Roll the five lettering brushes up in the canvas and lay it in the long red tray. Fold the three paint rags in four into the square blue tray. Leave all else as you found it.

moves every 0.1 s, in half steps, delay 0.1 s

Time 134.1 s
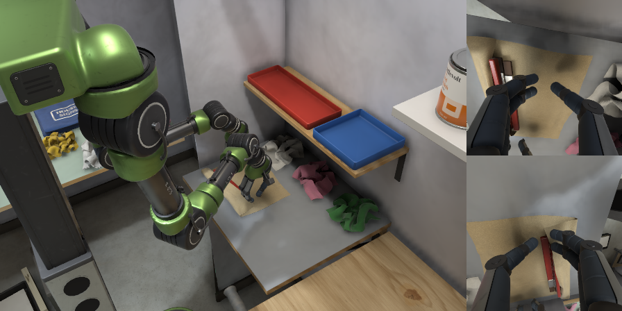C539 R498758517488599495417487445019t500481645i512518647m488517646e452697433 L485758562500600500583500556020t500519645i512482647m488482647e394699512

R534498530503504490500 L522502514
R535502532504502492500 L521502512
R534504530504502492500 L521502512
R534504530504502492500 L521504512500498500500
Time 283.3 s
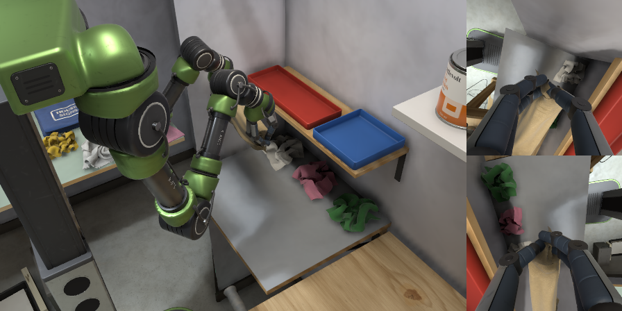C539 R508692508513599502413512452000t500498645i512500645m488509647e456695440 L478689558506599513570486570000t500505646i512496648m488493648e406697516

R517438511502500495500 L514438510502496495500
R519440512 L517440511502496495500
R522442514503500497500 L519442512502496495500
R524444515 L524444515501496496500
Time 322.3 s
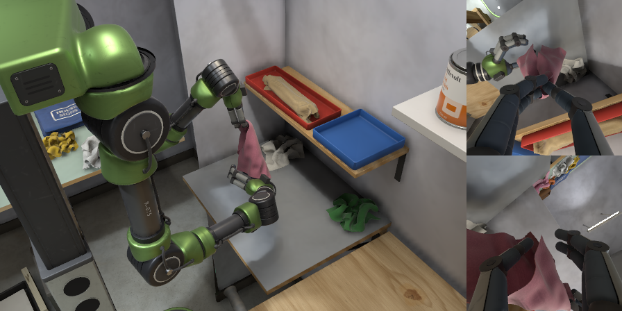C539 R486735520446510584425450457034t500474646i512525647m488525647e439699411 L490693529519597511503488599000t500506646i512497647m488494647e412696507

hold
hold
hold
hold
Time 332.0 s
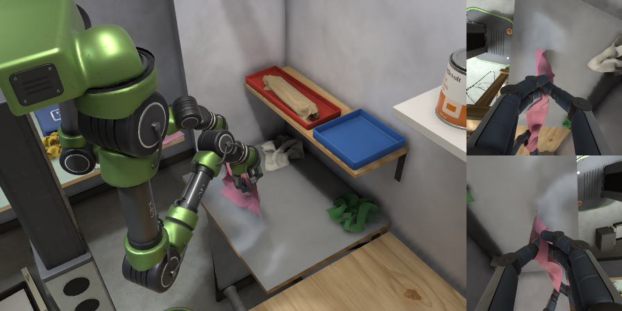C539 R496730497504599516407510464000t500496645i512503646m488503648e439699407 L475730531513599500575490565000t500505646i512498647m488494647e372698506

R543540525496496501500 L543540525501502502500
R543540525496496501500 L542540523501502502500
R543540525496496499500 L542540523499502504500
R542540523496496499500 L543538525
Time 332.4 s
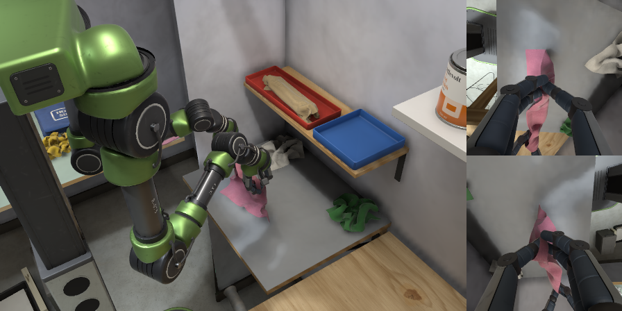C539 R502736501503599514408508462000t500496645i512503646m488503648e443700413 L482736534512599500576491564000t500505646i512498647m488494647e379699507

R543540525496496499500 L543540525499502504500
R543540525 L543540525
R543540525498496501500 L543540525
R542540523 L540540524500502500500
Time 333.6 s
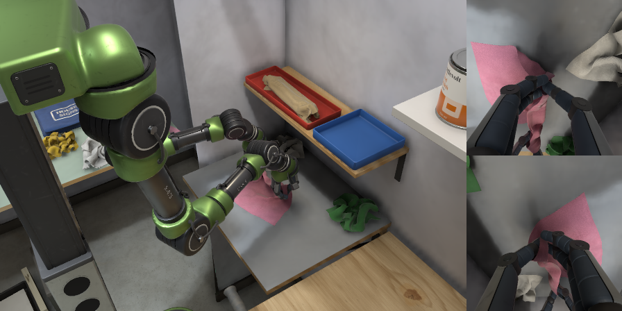C539 R524756513502599511409506458000t500496645i512503646m488503648e456697431 L503756547509600499577494563000t500505646i512498647m488494647e402698513

R532528519 L530528519
R524520515 L524522513
R513512508 L513512508
hold
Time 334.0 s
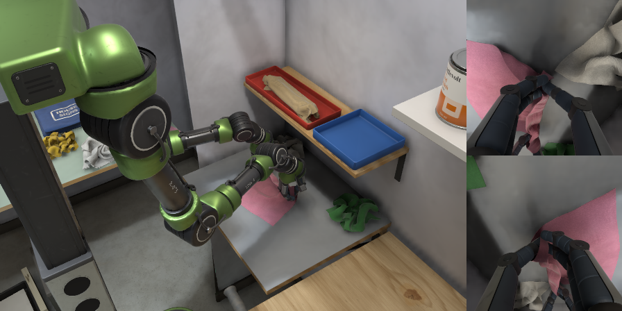C539 R529761516502599511409506458000t500496645i512503646m488503648e459696435 L508761550509600499577494563000t500505646i512498647m488494647e407697515

L500500500
hold
hold
hold
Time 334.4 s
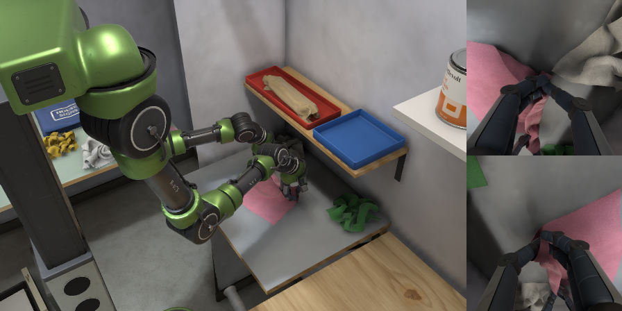C539 R529761517502599511409506458000t500496645i512503646m488503648e459695435 L509761551509600499577494563000t500505646i512498647m488494647e408697515

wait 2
R499498498498500501500 L499498498
hold
L499498498
hold
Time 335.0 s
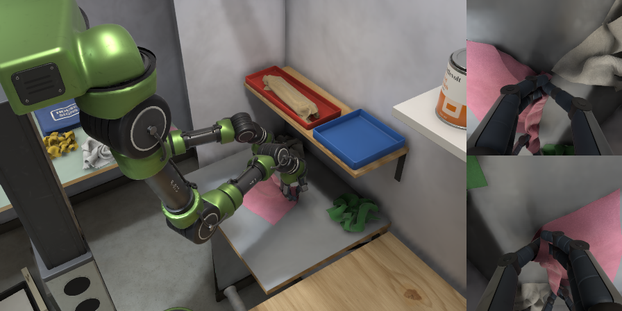C539 R529761517502599510409506458000t500496645i512503646m488503648e460695435 L509761550509600499577494563000t500505646i512498647m488494647e408697515

hold
Rt500518489i500487493m500483491 Lt500481489i500513492m500515492
Rt500504496i500499498m500497496 Lt500495495i500500497m500504496
Rt500488499i500513500m500512498 Lt500511499i500486499m500490499
Rt500482500i500518501m500517499 Lt500517500i500482500m500486500
Rt500481501i500518501m500519500 Lt500518501i500482501m500484501
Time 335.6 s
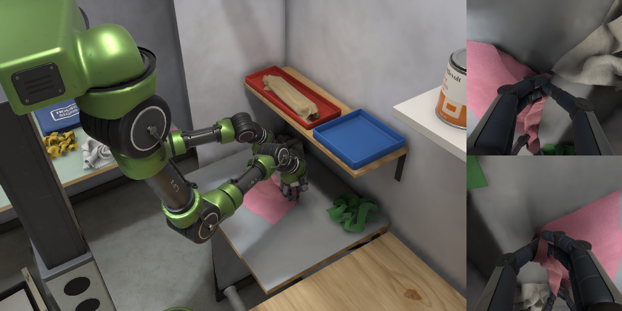C539 R529761517502599510409506458001t500490644i512509646m488508646e460695436 L509761550509600499577494563002t500510644i512491645m488490645e408697515

Rt500490501i500510501m500511501 Lt500509501i500490501m500491501
Rt500497500i500503500m500504500 Li500497501m500497501
Rt500501500
hold
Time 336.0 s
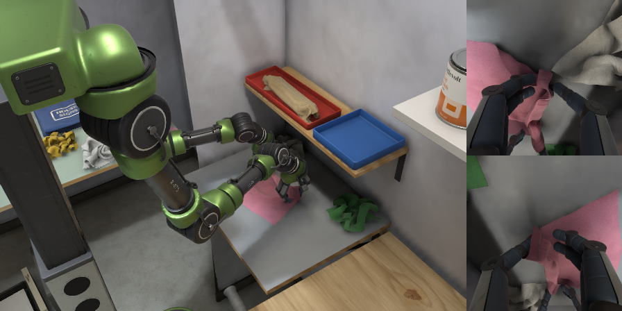C539 R529761517502599510409506458028t500477645i512522647m488521646e460695436 L509761550509600499577494563027t500523645i512478647m488478647e408697515

hold
hold
R497500499
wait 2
R507494485t500501500i500499500m500499500 L497482503t500498499i500502499m500503499
R515486469t500508497i500494498m500494498 L493466505t500493498i500506498m500507498
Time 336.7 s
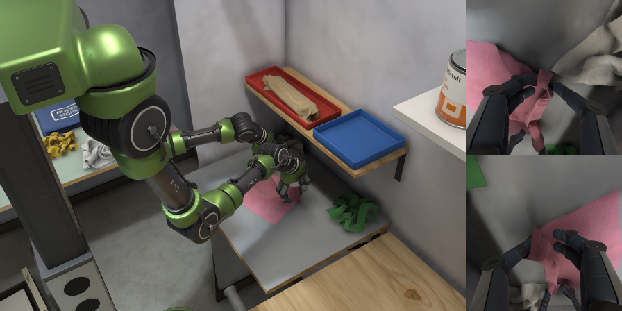C539 R530761516502599510409506458026t500478645i512521646m488521646e460695435 L509760551509600499577494563025t500522645i512480646m488480647e408697515

R514472450497498499500t500502500i500498500m500498500 L482448504501500502500t500498499i500503499m500503499
R506462439494494500500t500509497i500493498m500493498 L466440499501502504500t500494498i500506498m500506498
R486452435487490500500t500500501i500500501m500500501 L447444489501502508500t500502502i500498501m500498501
R468448439485488501500t500497502i500502501m500502501 L432456481501504510500m500497501
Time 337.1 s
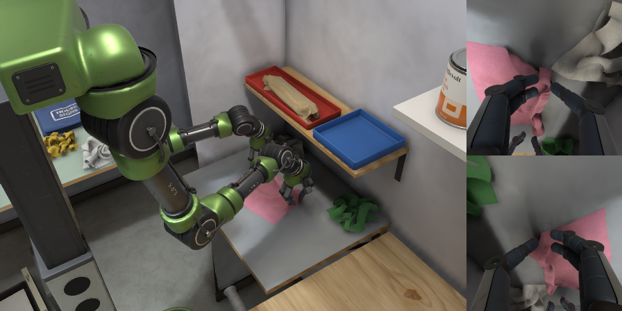C539 R531756508501600508410505456014t500485643i512516645m488516645e457697430 L505753551508600499578494562016t500517644i512484645m488484645e404698514

R447454446485490501500 L423468474501504510500
R434468451488490502500 L420478471501504510500t500501500
R423484457 L420488466501504510500
R418496461496494501500t500499500 L422498464
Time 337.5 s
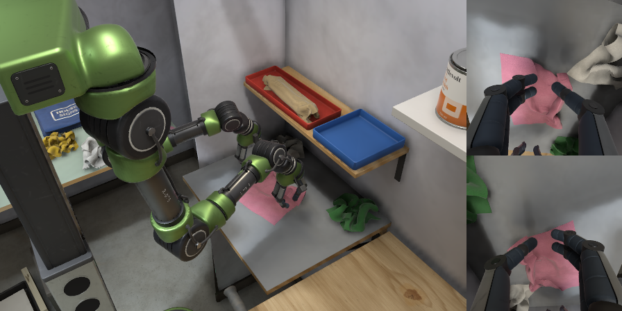C539 R522751500501600501413501451022t500480646i512519647m488519646e451699424 L493748547502600500579498561022t500520645i512481646m488481646e395699511

R418504465498496501500 L425510463500502506500
R423506468498496501500 L432516464
R434506474 L443518469
R448506480 L457516475
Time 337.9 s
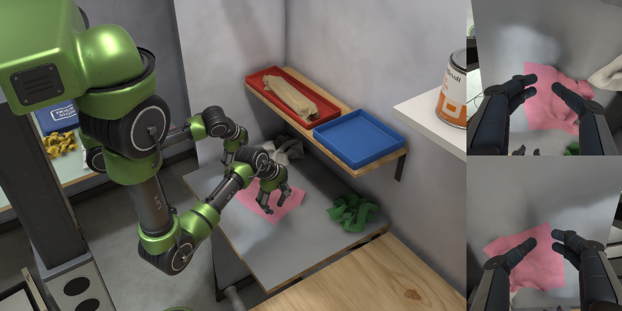C539 R510751494501600500414501449023t500479646i512519647m488519646e444700415 L482750541500600500580500560022t500520645i512481646m488481646e384700508

R468504488500498500500 L473512484
hold
hold
hold
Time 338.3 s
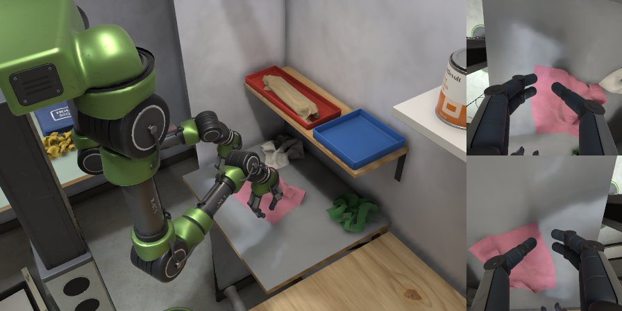C539 R506752493501600500414501448023t500479646i512519647m488519646e442700412 L478752539499600500580500560022t500520645i512481646m488481646e381699507

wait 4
L497498497
hold
hold
hold
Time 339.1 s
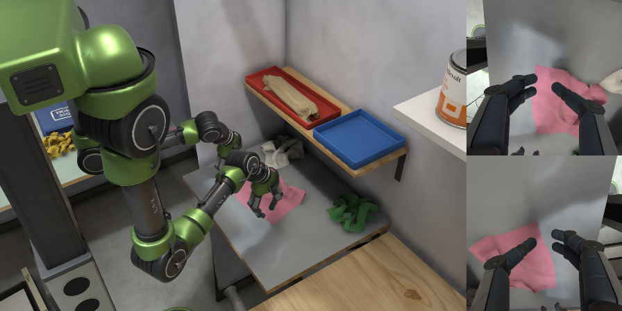C539 R506752493500600500414500448023t500479646i512519647m488519646e442700412 L478752539499600500580500560022t500520645i512481646m488481646e381699507

R503506503500496500500 L497506499500502500500
R511514507500490500500 L497516499
R517524513500484500500 L498526501499504498500
R525530517500480500500 L500534500499506498500
R526534519500478500500 L500538500499506498500
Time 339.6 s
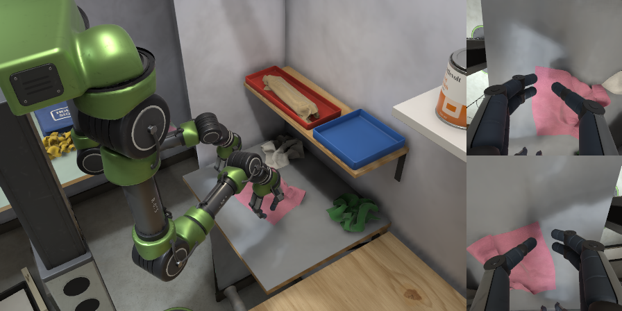C539 R508755495500600500418500442023t500479646i512519647m488519646e443700414 L478755539500600500581500559022t500520645i512481646m488481646e380699507

R527536518500476500500 L499540498499506498500
R522536515502480499500 L499538498
R517538511502486499500 L499536498502504499500
R511534507502492499500 L499528498
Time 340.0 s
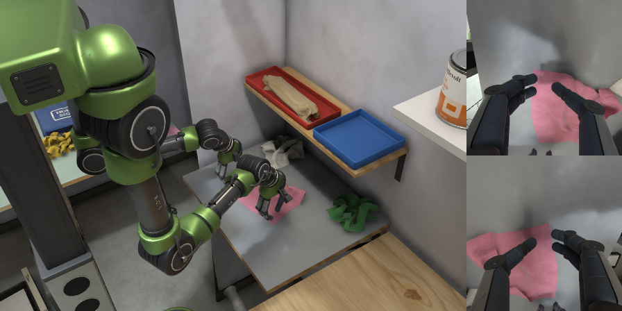C539 R512761498500600500425500433023t500479646i512519647m488519646e446699418 L478762539500600500583500556022t500520645i512481646m488481646e380699507

R506526504 L499522498
R503516501 L499514498
hold
R497502499500500500500
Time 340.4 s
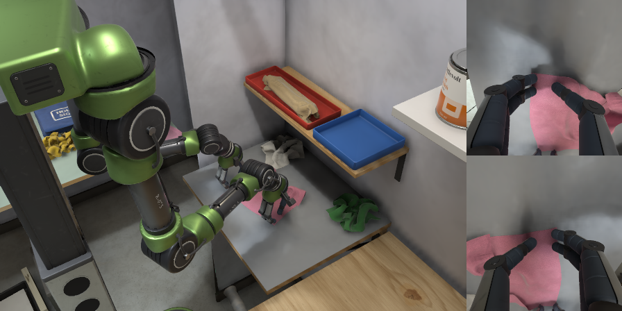C539 R513765498500600500427500432023t500479646i512519647m488519646e447699419 L478765539500600500583500556022t500520645i512481646m488481646e381699507

L497498499
L497498499
hold
R499500498
R499502498 L499502498
R499504498 L499504498
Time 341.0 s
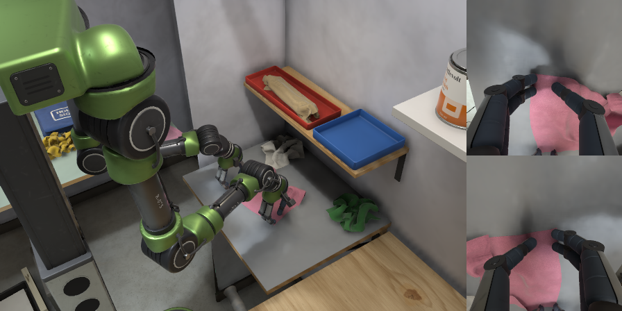C539 R513765498500600500427500432023t500479646i512519647m488519646e447699419 L478765539500600500583500556022t500520645i512481646m488481646e380699507

R498506501 L499506498
R497508499 L497508499
R497508499 L497508499
hold
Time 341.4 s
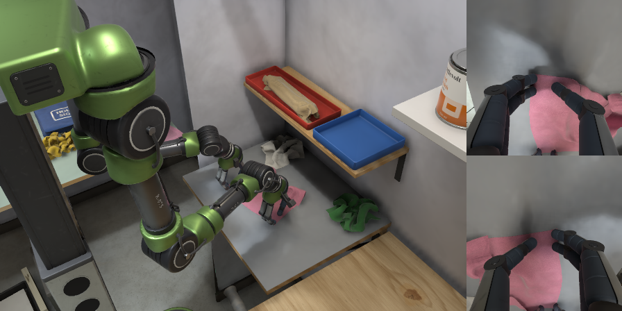C539 R513766498500600500427501432022t500480645i512519646m488519646e447699419 L478766539501600501583499556022t500520645i512481646m488481646e381699507

R497508499
hold
Lt500501501
hold
Rm500501501 L497508499i500499501m500499501
Rt500503500i500496500m500497500 Lt500497501i500503501m500503501
Rt500504500m500496500 L497508499t500495500i500504500m500504500
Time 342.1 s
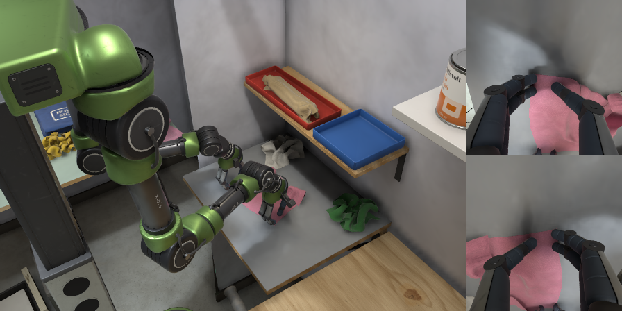C539 R513766498500600500427501432021t500480645i512519646m488519646e447699419 L478766539501600501583499556021t500519646i512481647m488481647e381699507

R499506498t500504500i500496500m500496500 L497506499t500495500i500505500m500505500
R499504498t500504500i500496500m500496500 Lt500494500i500505500m500505500
Rt500504500i500496500m500496500 Lt500495500i500505500m500505500
R497504497t500504501i500496501m500496501 Lt500494500i500505500m500505500
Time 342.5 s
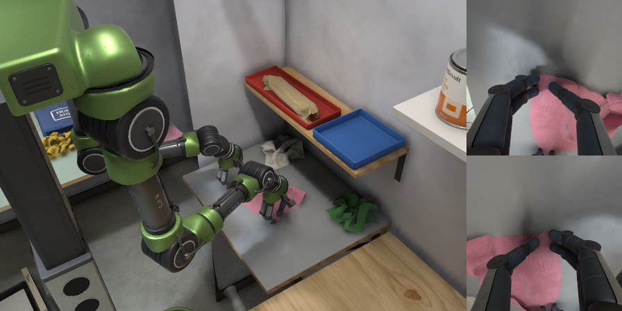C539 R513766498500600500427501432012t500485645i512514646m488514646e447699419 L479765539501600501583499556011t500514646i512486647m488486647e381699507

Ri500496500m500496500 Lt500494500i500506500m500505500
Rt500504500i500495500m500495500 Lt500499500i500506500m500505500
Rt500506500i500494500m500495500 Li500506500m500506500
Rt500505500i500495500m500495500 L493506498i500506500m500506500
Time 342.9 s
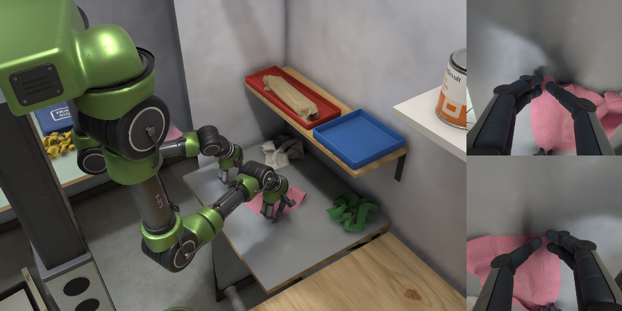C539 R513766498500600501427501432003t500490645i512509647m488509647e447699419 L479765539501600501583499556003t500512646i512491647m488491647e381699507

Rt500505500i500495500m500495500 Li500506499m500506499
Rt500501500i500494500m500494500 Li500507499m500507499
Ri500494500m500494500 L498504501t500497499i500502499m500502499
Rt500502499i500496499m500498499 L497504499t500490496i500506497m500506497
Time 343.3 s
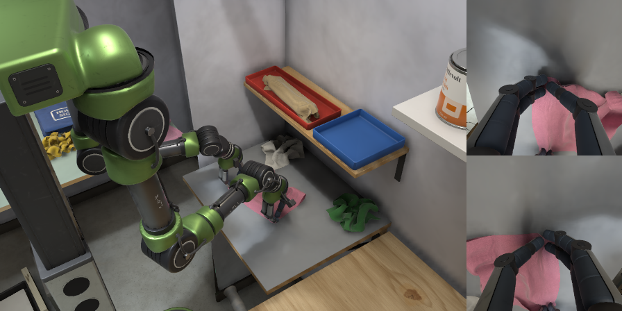C539 R513765498500600500427500432000t500490646i512505648m488506648e447699419 L479766539501600501583499556000t500511645i512498646m488497646e381699507

Rt500511495i500493496m500492496 L497506499t500483492i500511494m500511494
R499504498t500519491i500487493m500487493 Lt500480489i500514492m500514492
Rt500523488i500483491m500483491 L497504499t500483491i500513493m500513493
R497504499 Lt500485492
